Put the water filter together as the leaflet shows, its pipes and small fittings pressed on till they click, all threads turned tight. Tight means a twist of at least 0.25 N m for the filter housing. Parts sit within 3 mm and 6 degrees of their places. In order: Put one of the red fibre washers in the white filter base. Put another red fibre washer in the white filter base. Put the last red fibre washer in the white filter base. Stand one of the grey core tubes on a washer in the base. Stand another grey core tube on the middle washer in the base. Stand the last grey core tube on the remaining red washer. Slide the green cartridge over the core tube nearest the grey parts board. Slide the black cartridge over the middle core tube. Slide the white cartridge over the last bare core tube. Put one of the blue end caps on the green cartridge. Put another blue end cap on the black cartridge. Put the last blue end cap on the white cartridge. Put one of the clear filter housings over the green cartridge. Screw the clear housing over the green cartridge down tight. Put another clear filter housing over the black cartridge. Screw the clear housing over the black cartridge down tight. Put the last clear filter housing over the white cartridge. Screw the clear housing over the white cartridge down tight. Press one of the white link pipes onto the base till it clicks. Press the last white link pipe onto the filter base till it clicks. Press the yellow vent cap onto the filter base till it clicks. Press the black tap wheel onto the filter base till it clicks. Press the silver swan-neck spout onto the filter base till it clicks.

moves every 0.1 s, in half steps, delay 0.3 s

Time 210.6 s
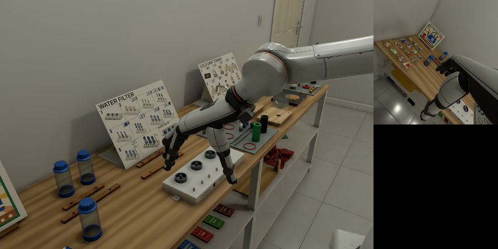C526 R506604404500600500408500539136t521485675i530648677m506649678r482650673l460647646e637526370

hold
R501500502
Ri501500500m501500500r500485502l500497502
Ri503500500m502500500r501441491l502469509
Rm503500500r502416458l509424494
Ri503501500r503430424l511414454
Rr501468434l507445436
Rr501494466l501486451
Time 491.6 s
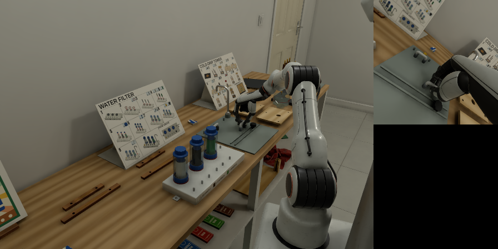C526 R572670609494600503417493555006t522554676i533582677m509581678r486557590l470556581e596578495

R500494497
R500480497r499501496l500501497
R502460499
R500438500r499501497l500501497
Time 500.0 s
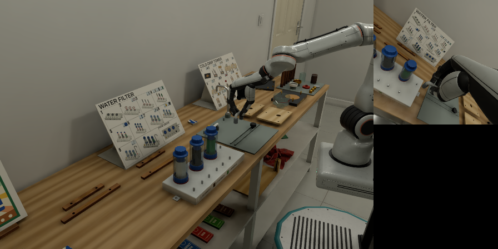C526 R554628542495600505420493560006t521554676i533581677m509580677r485561579l469559572e689547538

R438552407
R453570430
R466580450
R483576475
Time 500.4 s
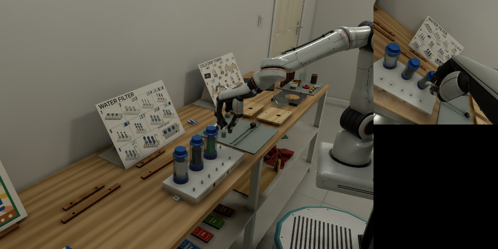C526 R539633519495600505421493560006t521554676i533581677m509580677r485561579l469559572e669548533

R494566489
R500552500
R502540503
R502520503
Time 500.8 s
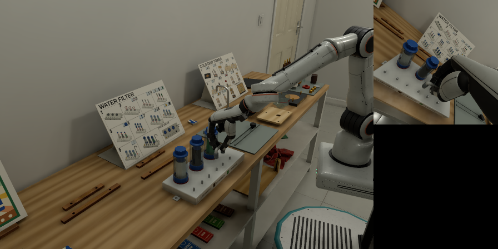C526 R532649508495600505420493560006t521554676i533581677m509580677r485561579l469559572e655551526

hold
R501498502
hold
hold
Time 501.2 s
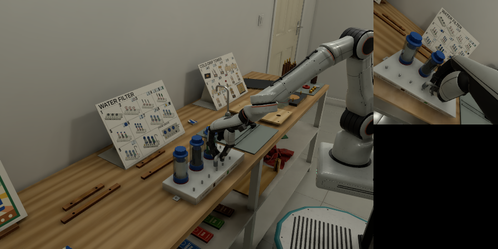C526 R532657508495600504420493560006t521554676i533581677m509580677r485561579l469559572e652552525

hold
hold
hold
R505498504
R506498505
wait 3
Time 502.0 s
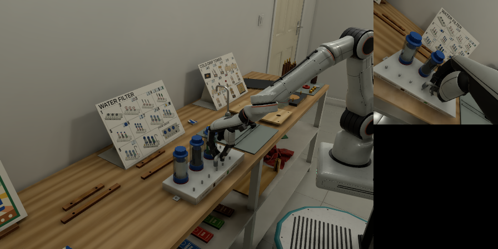C526 R532657509494600504420493560006t521554676i533581677m509580677r485561579l469559572e652552525

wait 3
R504502502
R507506502498500501500
R510508503497500502500
R507506502497502502500
R504506502
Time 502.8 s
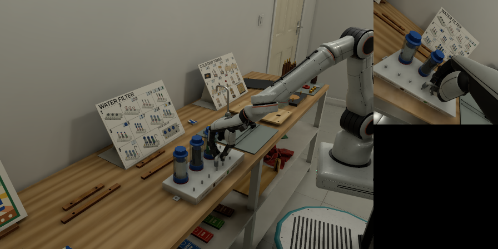C526 R533658509494600504420493560006t521554676i533581677m509580677r485561579l469559572e652552525

R504508502498500501500
R504508502
R503508500
R503508500
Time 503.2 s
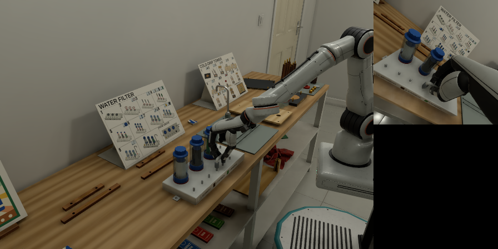C526 R534660509493600502421493561006t521554676i533581677m509580677r485561579l469559572e653552526

R503508500
R501508502
R501506502
R503502500
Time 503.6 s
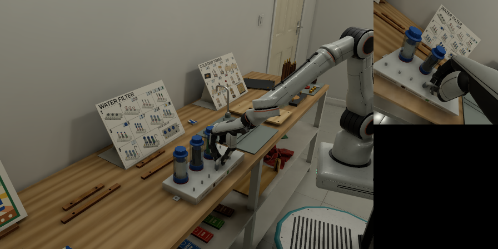C526 R534662509493600502421493561006t521554676i533581677m509580677r485561579l469559572e652552526

hold
hold
hold
R503504500
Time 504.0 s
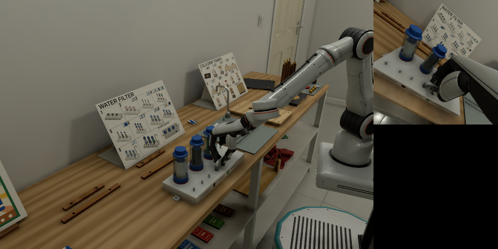C526 R534663509493600502421493561006t521554676i533581677m509581677r485561579l469559572e652552525

R503508500
R503512500
R503514500
R503518500
R503522500
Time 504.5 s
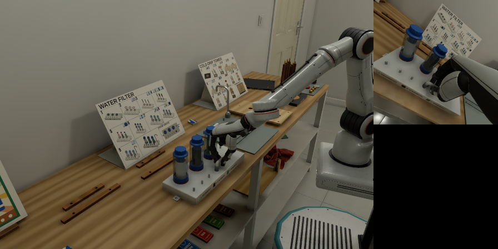C526 R534663509492600502421493561006t521554676i533581677m509581677r485561579l469559572e652552525

R504522502t505535485i498485494m499483493
hold
R504514499
R503508500
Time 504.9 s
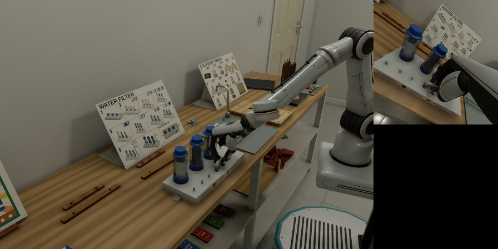C526 R533664509492600502421492561006t520554676i533581677m509580677r485561579l469559572e651553525

R503504500
R503502500
R503500500
hold
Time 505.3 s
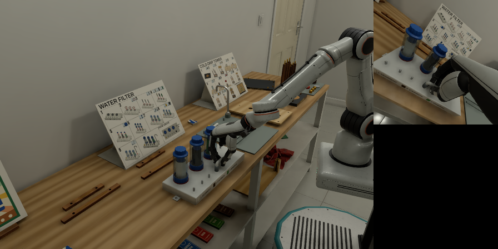C526 R534664509492600502421493561006t521554676i534581677m510581677r485561579l469559572e651553525

hold
R502498499
R502496499
hold
R503496500
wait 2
Rt502518494i498492497m499491496
Rt499500500i500499500m500499500
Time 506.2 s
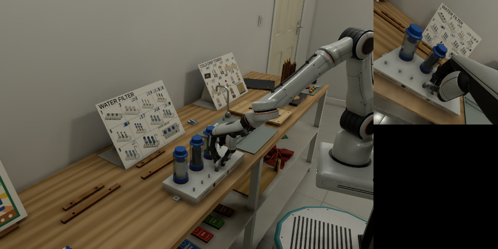C526 R534664509493600502421493561006t521554676i534582677m510581678r485561579l469559572e651552525

Rt500499500i500501500m500501500
Rt500499500i500501500m500501500
Rt500499499i500502499m500502499
Rt500498500i500502500m500502500
Rt500497500i500503500m500503500
hold
Rt500497500i500501500r500499502l500499502
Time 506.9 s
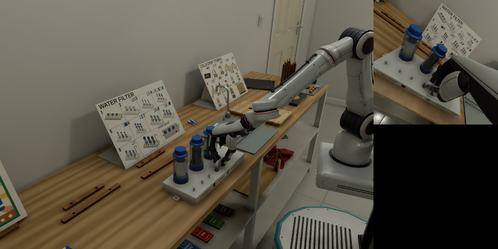C526 R534663509493600502421493561011t521551676i534584678m510584678r485561579l469559572e652552525

Ri500499500r501495505l499499505
Rt500498500m499500500r501497508l500498504
Ri500500501r501499505l501498507
Rr500500504
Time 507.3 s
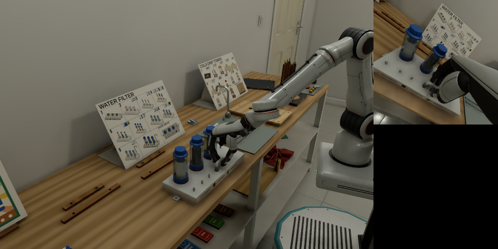C526 R534663509493600502421493561017t521548676i534587678m510587678r485560580l469559573e652552525

R503484500t500497500i499503500m500503500r499501505l501500504
R503462500r499501505l501500502
R500436500m500502500r500500503l501500502
R501416502i500501500r500500503
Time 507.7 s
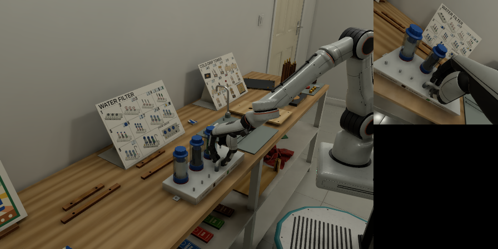C526 R534663509493600502421493561019t521547676i534587678m509587678r486557588l469556581e652552526

R502398509r500499502l500499502
R502386519
R503394546502498499500
R505420582l501500500
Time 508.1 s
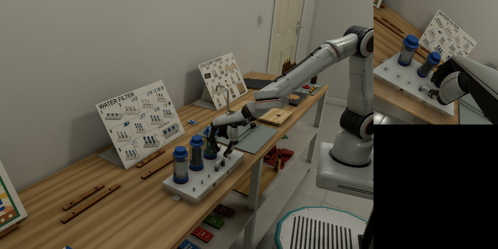C526 R534648509492600502421493561024t521544676i533589678m509589678r486557593l470556583e658550528

R507458611
R507492621500498500500
R507518624502496499500
R507534624
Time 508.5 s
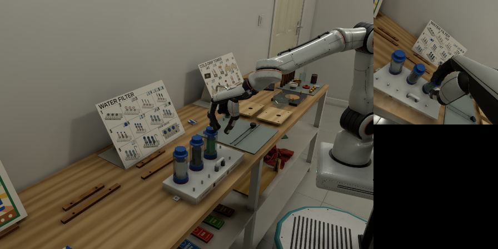C526 R534630519493600503420493560024t521544676i533589678m509589678r486557594l469556584e665548532

R509542622503498500500
R510546621
R511546618501498502500
R510548621
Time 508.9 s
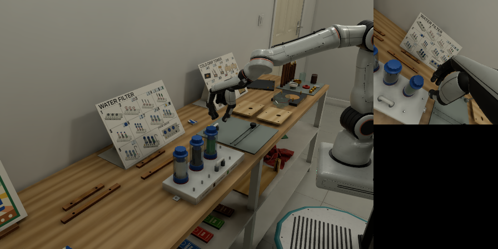C526 R535632545494600502419494558024t521544676i533589678m509589678r486557594l470556584e669547536

R509546619504500502500
R508546615504498502500
R508544608
R509540597503500500500
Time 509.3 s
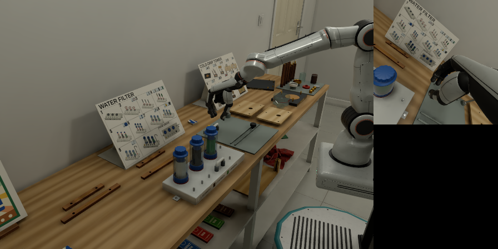C526 R536642571495600502417494556024t521544676i533589678m509589678r486557594l470556584e666548540

R508540575
R506546554
R504546532
R503540513
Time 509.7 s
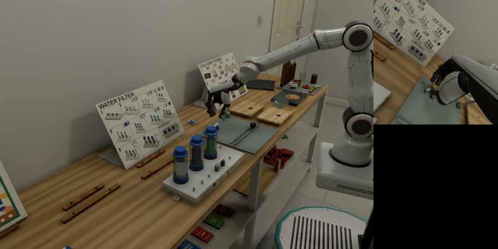C526 R537653596495600503417494555024t521544676i533589678m509589678r486557594l470556584e658550547

R501526502
R502510499
hold
hold
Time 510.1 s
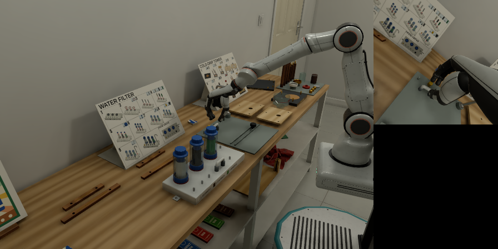C526 R537661602495600503417494555024t521544676i533589678m509589678r486557594l470556584e655552549

hold
hold
hold
hold
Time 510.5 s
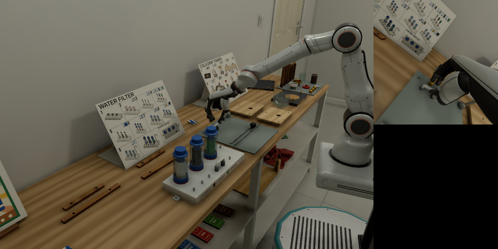C526 R537663602494600504417493555024t521544676i533589678m509589678r486557594l470556584e654552549

R502500499
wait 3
R502512499
R500528500
R500532500
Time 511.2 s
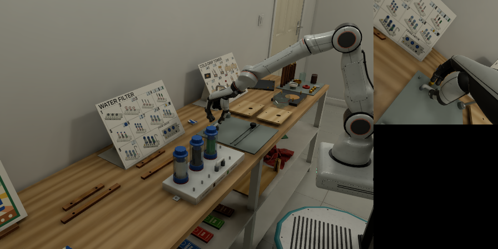C526 R537663602494600504417493555024t521544676i533589678m509589678r486557594l470556584e654552549

R502524499
R503512498
hold
hold
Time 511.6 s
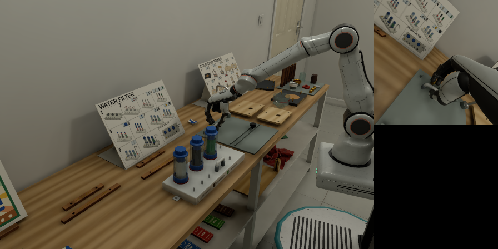C526 R537668602494600504417493555024t521544676i533589678m509589678r486557594l470556584e651553551

Rt500502500i500498500m500497499
Rt500504500i500496500m500495499
Ri500496500m500495500
Rt500503500i500496500m500496500
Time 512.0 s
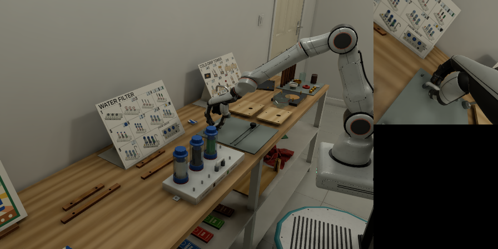C526 R537670602494600504417493555023t521544676i533589678m509589678r486557594l470556584e651553551

Rt500503500i500496500m500496500
Rt500503500i500495500m500495500
Rt500503500i500495500
Rt500499500i500495500m500501500
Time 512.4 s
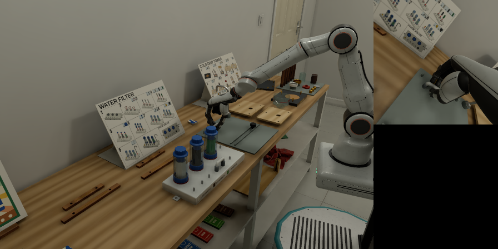C526 R537670602494600504417493555014t521548676i533584678m509583678r486557594l470556584e651553551

Rt501505499i500498499m500497499
Rt502520494i498492497m499491496r500501497l500500497
Rt504533487i497487494m499485493r500500496l501500496
Rt504535485i497484493m499484492r500500496l501501496
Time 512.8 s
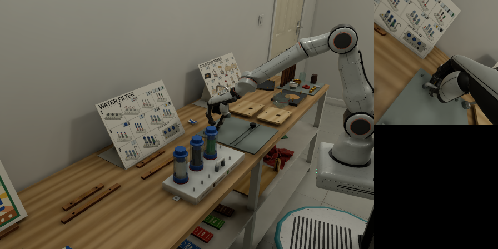C526 R537670602494600504417493555011t521549677i534579678m509581678r486557594l470556584e651553551

Rt504535485i497482492m499483491r500500496l501501496
Rt504534486i496482493r500500496
Rm498482491r500501496l500501497
Rr500501496l500501497
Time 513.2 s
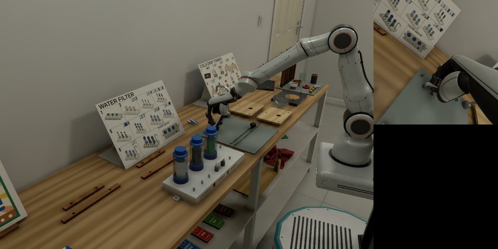C526 R537670602494600504417493555006t522553676i534580678m509580678r486557590l470556580e651553551

hold
R501496502m499483492r500501496l500501497
R501482502
R503466500
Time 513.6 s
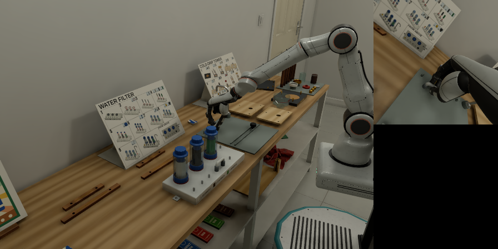C526 R537670602494600504417493555006t521552676i533580678m508579677r486558584l470558576e651553551

R503444500r499502498l500501498
R502424499
R500402497
R499386488t503534485r500502499
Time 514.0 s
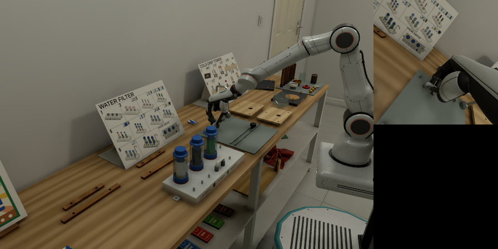C526 R537663602494600504417493555006t521552676i533580678m508579678r486559581l469559573e654552549

R494384466
R489392440
R484410411500502500500
R480430392
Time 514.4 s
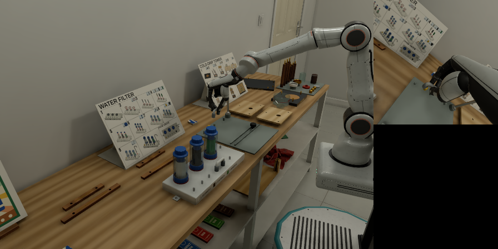C526 R537640599494600504417493555006t521552676i533580678m508579678r486561580l469559572e662549545

R479452382499502498500
R477468376
R475480370499500498500
R475490370499502498500
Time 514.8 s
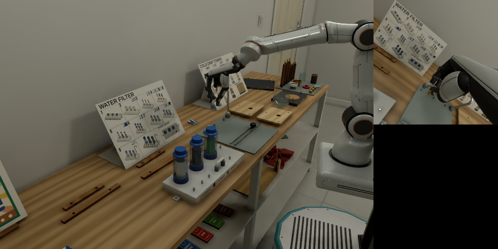C526 R533626581493600504418492556006t521552676i533580678m508579678r486561579l469559572e666548541

R478492370
R477492369
R478494373499500498500
R478496373497502500500
